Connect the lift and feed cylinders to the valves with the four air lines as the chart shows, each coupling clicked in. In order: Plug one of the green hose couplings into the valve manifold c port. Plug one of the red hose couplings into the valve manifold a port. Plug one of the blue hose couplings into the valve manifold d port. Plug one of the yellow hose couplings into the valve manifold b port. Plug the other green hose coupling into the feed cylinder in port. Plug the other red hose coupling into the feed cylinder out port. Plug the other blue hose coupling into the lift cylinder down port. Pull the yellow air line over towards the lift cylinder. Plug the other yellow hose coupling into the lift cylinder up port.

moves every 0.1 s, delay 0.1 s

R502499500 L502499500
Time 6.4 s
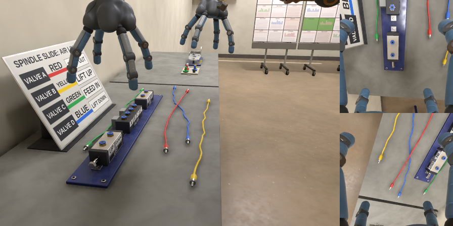C522 R537536525486599492415492553195t500390679i609500679m500609679r391500679e649487514 L463539422495599511581498559196t500610679i610500679m500390679r390500679e500456315

B502498504
B507491515
B515483529
B522475542
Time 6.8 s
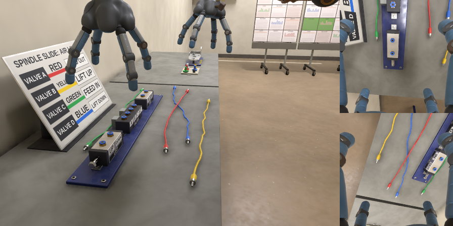C522 R532536524486599492413492549195t500390679i609500679m500609679r391500679e643487519 L462539417494599511578498562196t500610679i610500679m500390679r390500679e503456314

B528469553
B534464562
B537461568
B539460572
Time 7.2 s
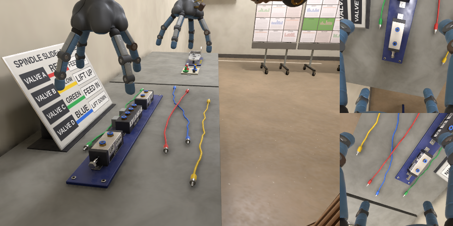C522 R507536525488599489406492532195t500390679i609500679m500609679r391500679e617486539 L458539407493599509566498576196t500610679i610500679m500390679r390500679e517456312

B539461572
B537462569
B533465563
R502499499 B528470554
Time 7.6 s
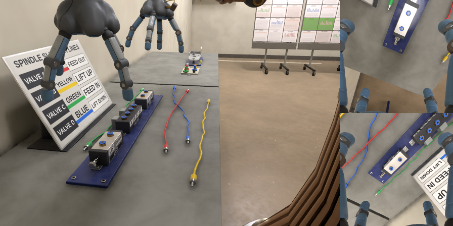C522 R481536518491599487401493514195t500390679i609500679m500609679r391500679e592487551 L455539393491599508550498586196t500610679i610500679m500390679r390500679e530456310

B522476543
B515483530
B507491515
L502499498
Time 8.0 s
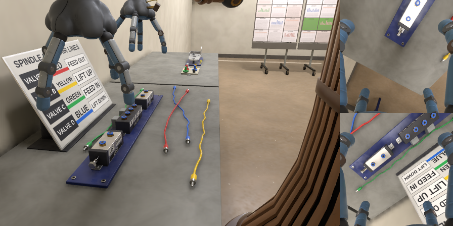C522 R466536512492599486400493502195t500390679i609500679m500609679r391500679e568487558 L455539385490599506540498592196t500610679i610500679m500390679r390500679e541456311

hold
hold
hold
hold
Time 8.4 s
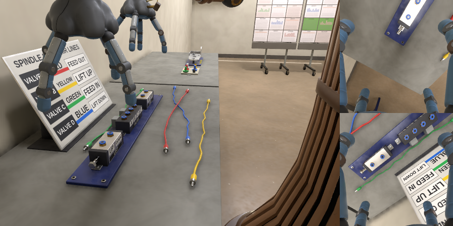C522 R467536510492599487400492502195t500390679i609500679m500609679r391500679e568487558 L456539383490599507540498592196t500610679i610500679m500390679r390500679e541456311

hold
hold
hold
hold
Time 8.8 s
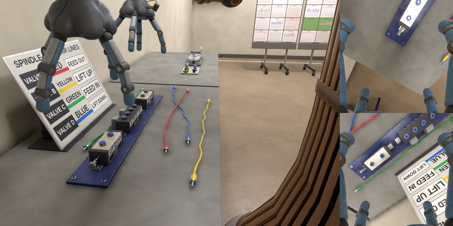C522 R467536511492599486400492502195t500390679i609500679m500609679r391500679e568487558 L455539384490599507540498592196t500610679i610500679m500390679r390500679e541456311

hold
hold
R501499501
Re495503502 Le496504501
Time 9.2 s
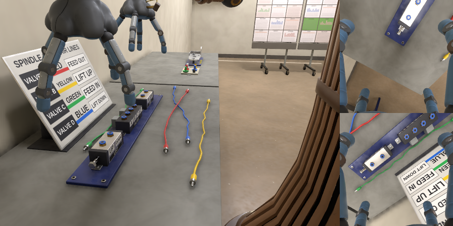C522 R467536511492599487400492502195t500390679i609500679m500609679r391500679e568487558 L456539384490599507540498592196t500610679i610500679m500390679r390500679e541456311

Re494506502 L501498501e496506500
Re494508502 Le495507499
Re493508503 Le495507499
Re492510504 Le495510499
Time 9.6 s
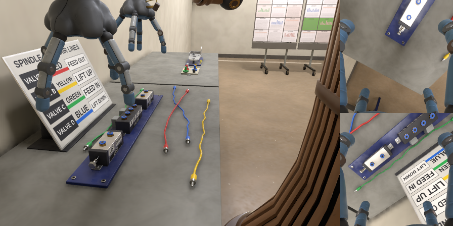C522 R467536511492599486400492502195t500390679i609500679m500609679r391500679e568489559 L455539384490599506540498592196t500610679i610500679m500390679r390500679e541458310

Re492511504 Le494510499
R501499501e491512503 Le494511499
Re490512504 L501498502e494511499
Re490512504 Le494512499
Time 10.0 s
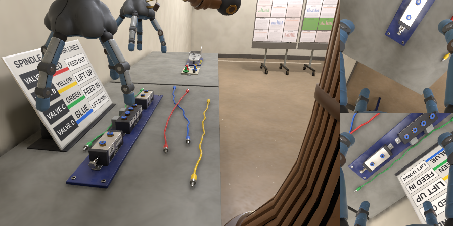C522 R467536511492599487400492502195t500390679i609500679m500609679r391500679e565496561 L455539384490599507540498592196t500610679i610500679m500390679r390500679e539464308

Re490512504 Le494511499
Re490512503 Le494511499
Re490512503 Le494511499
Re490512503 Le494511499
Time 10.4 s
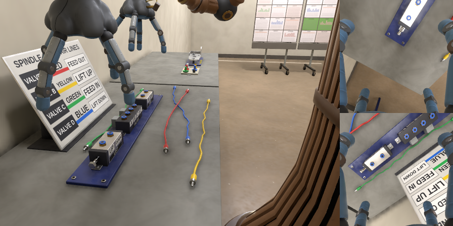C522 R467536511492599487400492502195t500390679i609500679m500609679r391500679e562502562 L456539384490599507540498592196t500610679i610500679m500390679r390500679e538469307

Re490511503 Le493511499
Re490511504 Le493511499
Re490511503 Le494511499
Re491509502 L502500501e494509500
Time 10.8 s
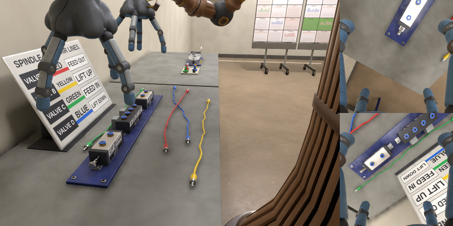C522 R467536511492599487400492502195t500390679i609500679m500609679r391500679e558508564 L455539384490599507540498592196t500610679i610500679m500390679r390500679e537474305

R501500501e492507502 Le495507500
Re494505502 Le495506501
hold
Re496501500 Le496503502
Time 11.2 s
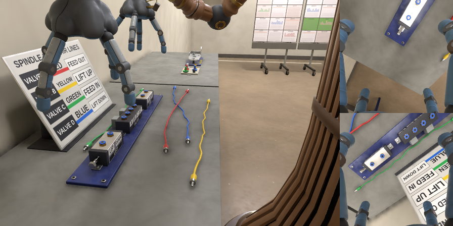C522 R467536511492599487400492502195t500390679i609500679m500609679r391500679e557511565 L456539384490599507540498592196t500610679i610500679m500390679r390500679e536476305

L501500501
hold
hold
hold
Lt500496500i498500500m500502500r502500500
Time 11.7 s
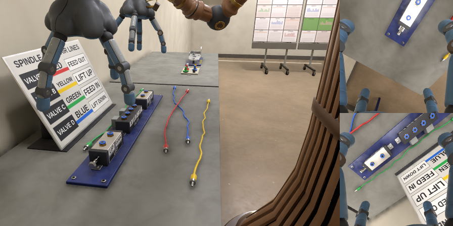C522 R467536511492599486400492502195t500390679i609500679m500609679r391500679e556511565 L456539384490599507540498592196t500610679i610500679m500390679r390500679e535477305

Lt500488503i485500504m500515504r515500504
Lt500468508i480500505m500520505r520500505
Lt500468507i480500505m500520505r520500505
Lt500468504i480500503m500520503r520500503
Lt500478501i479500502m500521502r521500502
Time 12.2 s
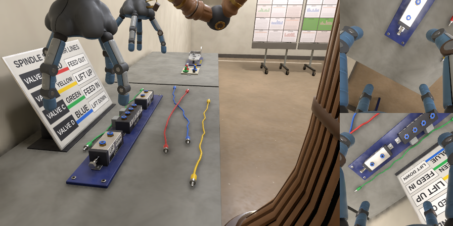C522 R467536511492599486400492502195t500390679i609500679m500609679r391500679e556511565 L456539384490599507540498592148t500577686i590500684m500410684r410500684e536477305

Lt500483499i479500501m500521501r521500501
Lt500487498i480500500m500520500r520500500
Lt500490497i480500499m500520499r520500499
Lt500489495i482500498m500518498r518500498
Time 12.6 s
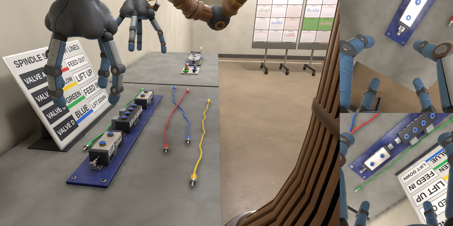C522 R467536511492599486400492502195t500390679i609500679m500609679r391500679e556511565 L456539384490599507540498592100t500555685i565500685m500435685r435500685e536477305

Lt500489494i486500497m500514497r514500497
Li490500497m500510497r510500497
Li493500497m500507497r507500497
Li494500497m500506497r506500497
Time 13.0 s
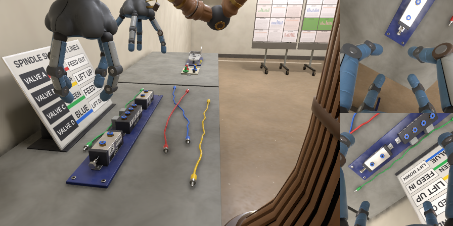C522 R467536511492599486400492502195t500390679i609500679m500609679r391500679e556511565 L456539384490599507540498592072t500543679i549500682m500451682r451500682e536477305

L502498501
hold
L502498501i499500499m500501499r501500499
L502499501
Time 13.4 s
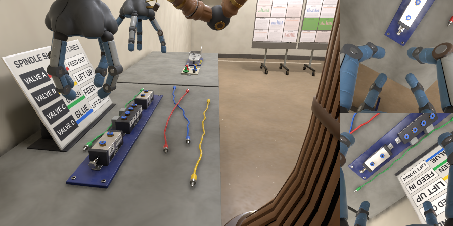C522 R467536511492599486400492502195t500390679i609500679m500609679r391500679e556511565 L456539384490599507540498592065t500542679i542500679m500458679r458500679e536477305

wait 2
L501500503500502500500t500494500i494500500m500506500r506500500
L500500505499505500500t500489500i489500500m500511500r511500500
L498501508499509501500t500488500i488500500m500512500r512500500
L497502510499512501500t500496499i493500498m500507498r507500498
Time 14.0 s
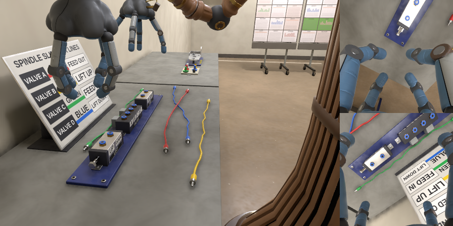C522 R467536511492599487400492502195t500390679i609500679m500609679r391500679e556511565 L455539385491599506545498589051t500535679i536500679m500464679r464500679e534477306

L497504513498515501500t500486493i479500490m500521490r521500490
L496504515498517501500t500498499i497500499m500503499r503500499e483492509
L496503515498518501500t500489496i486500494m500514494r514500494
L496503514498518501500t500484492i479500488m500521488r521500488
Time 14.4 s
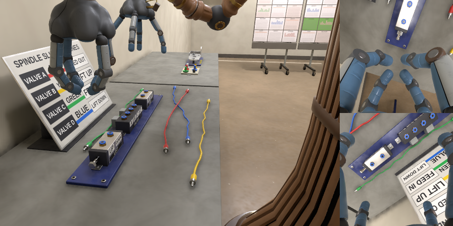C522 R467536511492599487400492502195t500390679i609500679m500609679r391500679e556511565 L454541390491599506562501579026t500524675i521500674m500479674r479500674e530475308

L496504514498517501500t500503501i504500502m500496502r496500502
L496504514498517501500t500511506i515500508m500485508r485500508
L496504515499518501500e484493511
L495504515499518500500
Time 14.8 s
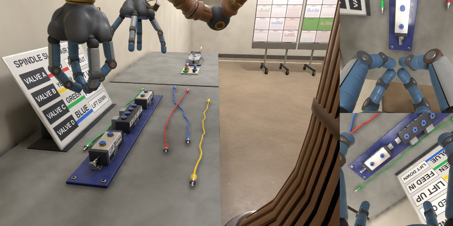C522 R467536511492599487400492502195t500390679i609500679m500609679r391500679e556511565 L451543396491599505581504559025t500524676i520500674m500480674r480500674e524472312

L496504514498518501500
L496504514498517501500
L496503515498517501500
L496503515498518501500
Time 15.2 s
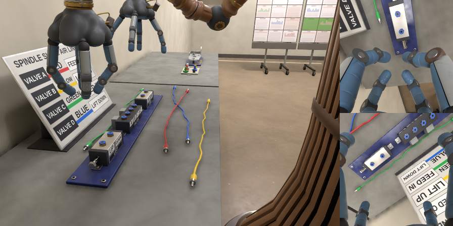C522 R467536511492599487400492502195t500390679i609500679m500609679r391500679e556511565 L448546403492600505595506532039t500529679i529500679m500471679r471500679e517469317

L496504514498518501500e486494513
L495504514499517501500e486493513
L496504515499517501500
L496504514498518501500
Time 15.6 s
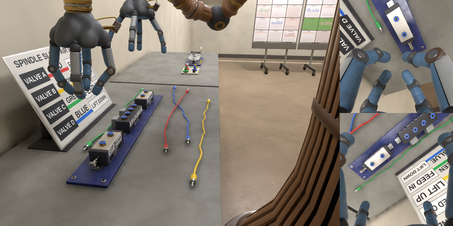C522 R467536511492599486400492502195t500390679i609500679m500609679r391500679e556511565 L446548409493600504600507505039t500529679i529500679m500471679r471500679e511467322

L496504514498518501500
L496504514498517501500
L496504514498517501500
L496504515498518501500e487494516
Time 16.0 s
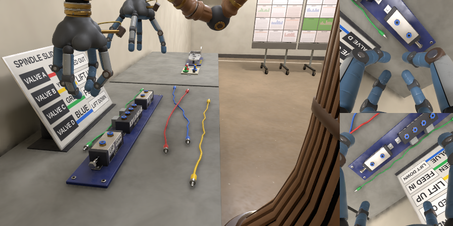C522 R467536511492599486400492502195t500390679i609500679m500609679r391500679e556511565 L443550415493600503597508477039t500529679i529500679m500471679r471500679e506465328

L496504514498518501500e488495516
L495503514499518501500e489497516
L495504514499517501500e489497516
L496504514498517501500
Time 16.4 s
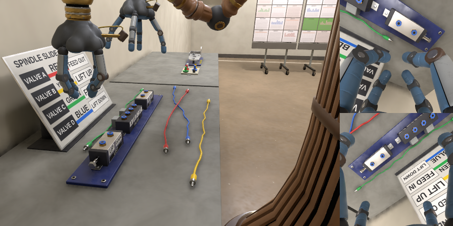C522 R467536511492599486400492502195t500390679i609500679m500609679r391500679e556511565 L441552421493600503587508451039t500529679i529500679m500471679r471500679e502463334

L496504514498518501500
L496504514498518501500
L497505514499517501500
L496508513499515500500
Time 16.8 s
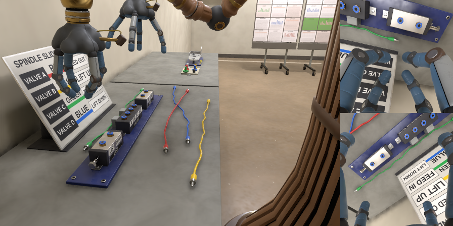C522 R467536511492599486400492502195t500390679i609500679m500609679r391500679e556511565 L439554427492600502573507432039t500529679i529500679m500471679r471500679e499462339

L497514510498512499500e492503519
L498521507498509498500e493506520
L499526504499505497500e496512518
L500527502500502496500e498516517
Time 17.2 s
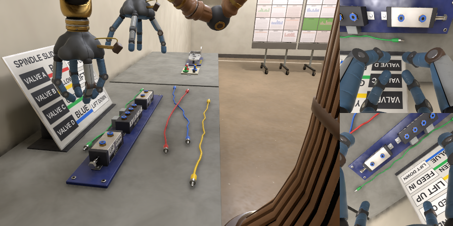C522 R467536511492599486400492502195t500390679i609500679m500609679r391500679e556511565 L437561431495600501558504419039t500529679i529500679m500471679r471500679e496463346

L501521500500500497500e499513513
L501513499500500498500
L501505500
hold
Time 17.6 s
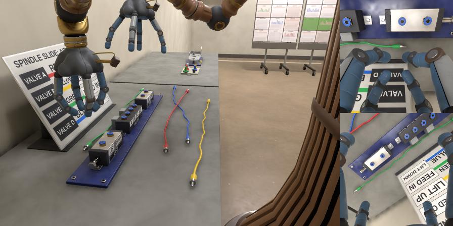C522 R467536511492599486400492502195t500390679i609500679m500609679r391500679e556511565 L437571431500600500557500418039t500529679i529500679m500471679r471500679e496468350

L502499500
hold
hold
hold
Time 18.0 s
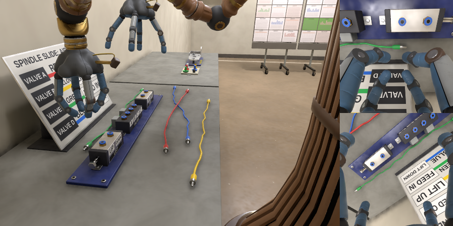C522 R467536511492599486400492502195t500390679i609500679m500609679r391500679e556511565 L437571432500600500557500418039t500529679i529500679m500471679r471500679e496469350

hold
hold
L501499499
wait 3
L500508500t500499500i499500500m500501500r501500500
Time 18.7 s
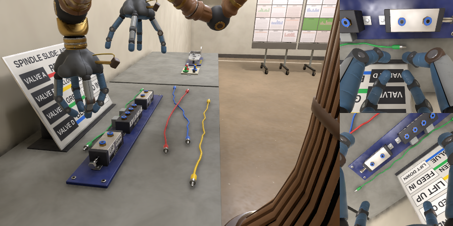C522 R467536511492599486400492502195t500390679i609500679m500609679r391500679e556511565 L437571431500600500557500418039t500529679i529500679m500471679r471500679e496469350

L500519499499500500500t500492497i490500496m500510496r510500496
L500531498t500498500i498500500m500502500r502500500
L499537498t500494498i492500497m500508497r508500497e502519516
L500539498t500488494i483500491m500517491r517500491e503519516
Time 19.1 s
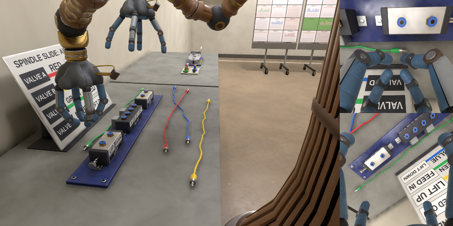C522 R467536511492599486400492502195t500390679i609500679m500609679r391500679e556511565 L436581431501600500557499418030t500525678i524500677m500475677r475500677e496473353

L501535499t500498499i498500499m500502499r502500499e503519516
L502528499t500506503i507500504m500493504r493500504e503516513
L501519500t500509505
L501512500
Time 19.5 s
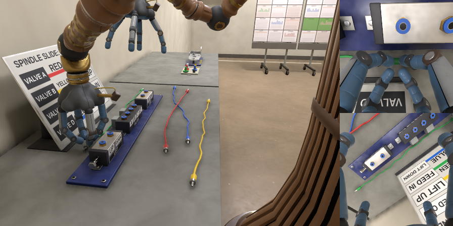C522 R467536511492599486400492502195t500390679i609500679m500609679r391500679e556511565 L436597431501600500557499418030t500525678i524500678m500476678r476500678e498482359

L501507500
L501503500
hold
hold
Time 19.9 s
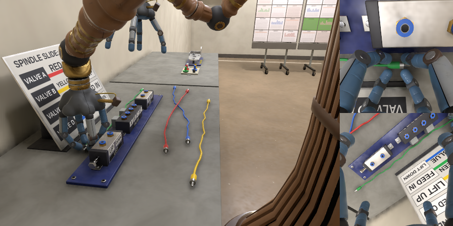C522 R467536511492599486400492502195t500390679i609500679m500609679r391500679e556511565 L436599431500600500557500418033t500526679i525500679m500474679r474500679e498483360

Lt500497500i498500500m500503500r503500500
Lt500494500i496500500m500505500r505500500
Li496500500
Lt500494500i495500500m500505500r505500500
Lt500499500i495500500m500505500r501500500
Lt500498499i499500500m500501499r502500499
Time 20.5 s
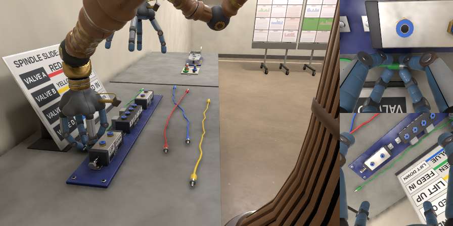C522 R467536511492599486400492502195t500390679i609500679m500609679r391500679e556511565 L436599431500600500557500418023t500521680i521500679m500479680r478500680e498483360

Lt500486492i483500490m500518489r519500489
Lt500474484i467500477m500534476r535500476
Lt500468477i457499465m501543466r544501465
Lt500472479i465495471m504537470r538506470
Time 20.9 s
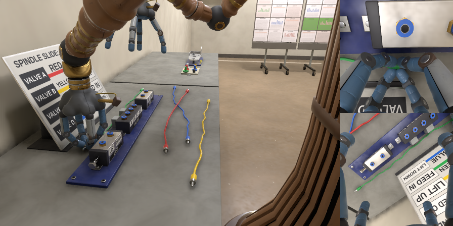C522 R467536511492599486400492502195t500390679i609500679m500609679r391500679e556511565 L436599431500600500557500418010t500514676i513505675m497485675r485495676e498483360

Lt500474481i467492473r536509471
Lt500475482i467490473r535511472
Li467489473r535512472
L501498498i467488473r535513472
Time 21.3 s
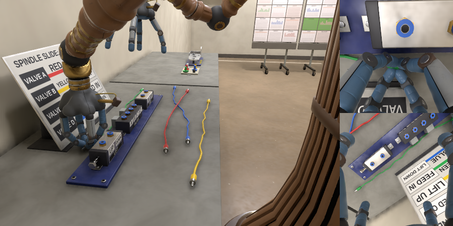C522 R467536511492599486400492502195t500390679i609500679m500609679r391500679e556511565 L436599431500600500557500418008t500513676i512506674m499485675r487493675e499483360

L501497495
L499497489i467486473r535514471
L498498483
L497498476i467485473r535516471
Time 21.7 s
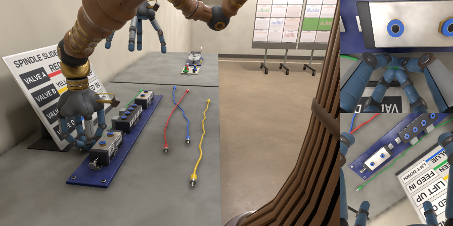C522 R467536511492599486400492502195t500390679i609500679m500609679r391500679e556511565 L435598426500600500557500418009t500513676i512506674m498485675r487494675e499483356

L496498471i467484472m504537470r535517470e503497487
L495498469e503496487
L495499468i467482472r535518470e504498488
L495499468e505499489
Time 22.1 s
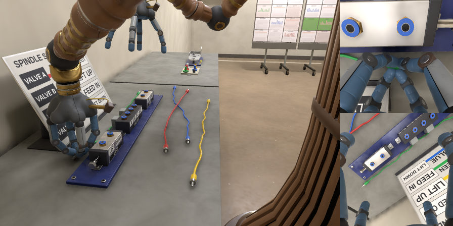C522 R467536511492599486400492502195t500390679i609500679m500609679r391500679e556511565 L433598415500600500557500418009t500513676i512506674m498485675r486494675e501481350

L495499470i467480472r535520470e505500490
L496500475e504501493
L498500482t499475482i467479472m505537470r536521469e502501497
L499500489e500501500
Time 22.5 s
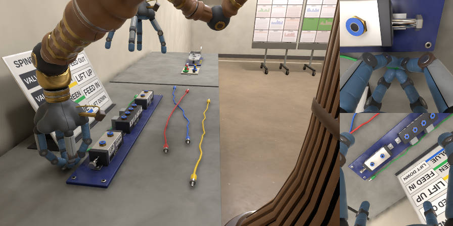C522 R467536511492599486400492502195t500390679i609500679m500609679r391500679e556511565 L431598402500600500557500418009t500513676i512505674m498485675r486494675e504481343

L500500495t499475482i467477471m506537470r536523469e499501503
hold
Lt499475482i468476471r536524468
hold
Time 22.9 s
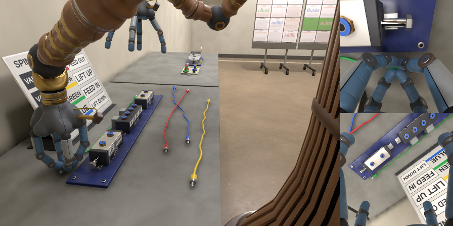C522 R467536511492599486400492502195t500390679i609500679m500609679r391500679e556511565 L430599401500600500557500418009t500513676i512505675m497485676r486495676e504481343

Lt499475482i468475471m507537470r536525468
Lt499481487i473481478m504530479r531520476
Lt500493496i491496495m502511494r511505494
Lt500501500i501500500m500499500r499500500
Lt500501500
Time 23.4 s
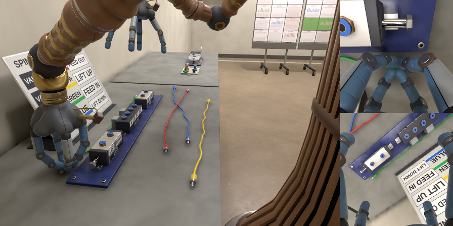C522 R467536511492599486400492502195t500390679i609500679m500609679r391500679e556511565 L430598401500600500557500418010t500514676i513505675m497485676r486495676e504481343

Lt500501500i502500500m500498500r498500500
Lt500502499i502500499m500498499r498501499
Lt500506500i506499501m500495500r494502500
Lt500509501i509497502m501493501r491504501
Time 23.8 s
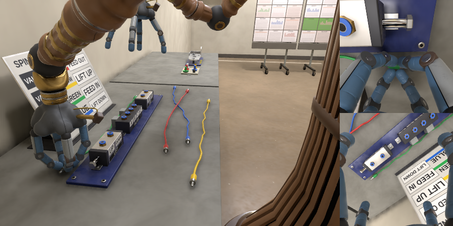C522 R467536511492599486400492502195t500390679i609500679m500609679r391500679e556511565 L430599401500600500557500418016t500517676i515505675m497482676r483494676e504481343

Lt500509503i509496504m502493503r491505503
Lt500505502i507496503m502495502
Li505498502m502497502
Li503499501m501498501
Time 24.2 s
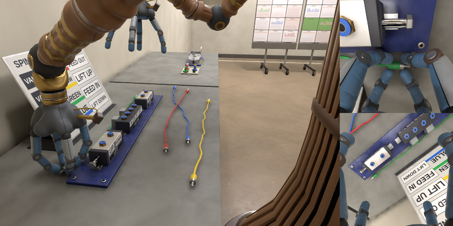C522 R467536511492599486400492502195t500390679i609500679m500609679r391500679e556511565 L430599401500600500557500418032t500526678i525501678m499475678r474500678e504481343

hold
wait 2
L501496500
L501492500t500501500
L501486500
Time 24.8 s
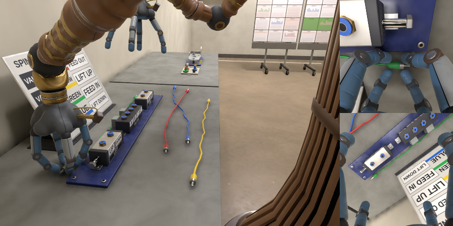C522 R467536511492599486400492502195t500390679i609500679m500609679r391500679e556511565 L430597401500600500557500418033t500527678i527501679m500474679r473500679e504480342

L502480500
L502473500500498499500
L501470499500496499500e495485496
L501472498499492498500
